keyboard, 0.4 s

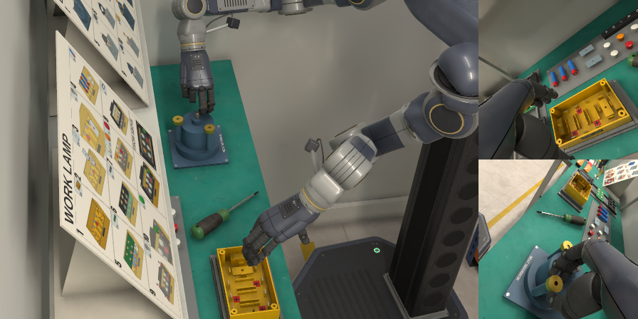R -48 1264 1464, 1 100 0, 19 0 -98, 17, tips 14 31 123, 25 64 125, 6 62 125, -10 43 56, -22 41 51. L 109 1207 986, 0 100 0, 96 0 27, 96, tips 15 12 123, 21 -106 124, 4 -106 125, -13 -107 122, -28 -104 102. Base. Camera 2146, 2 70 71, 100 -3 0

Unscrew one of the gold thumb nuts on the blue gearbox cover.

R> f1 w1 i1 e35 z10 thumb 0 -7 1 index 1 5 1 middle 0 6 1
